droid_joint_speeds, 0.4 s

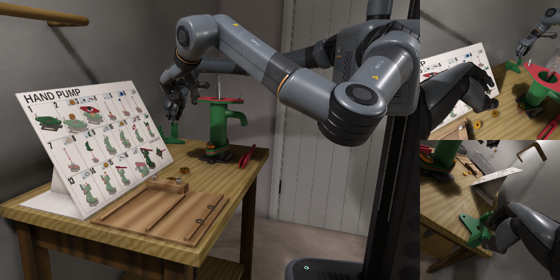R joints 60 50 -47 59 113 -64 -70, 709 -226 81, 16 16 -97, 25 95 20, 31, tips 17 23 123, 26 71 124, 6 71 125, -13 40 67. L joints 32 57 -12 112 85 -74 28, 575 177 211, -20 -45 -87, -92 39 0, 30, tips 16 -23 124, 26 -70 125, 6 -70 125, -13 -40 66. Torso joints 550. Base. Camera 396 1016 326, 13 -96 -26, -99 -14 1

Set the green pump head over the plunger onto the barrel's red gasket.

[-0.10, -0.16, 0.02, -0.19, -0.05, 0.06, -0.19, 0.68, 0.000, 0.000, 0.000, 0.000, 0.000, 0.000, 0.000, 0.000, 0.000, 0.000, 0.000, 0.000, 0.00, 0.00, 0.00, 0.00, 0.00, 0.00, 0.00, 0.68, 0.000, 0.000, 0.000, 0.000, 0.000, 0.000, 0.000, 0.000, 0.000, 0.000, 0.000, 0.000, 0.000, 0.000, 0.000, 0.000]
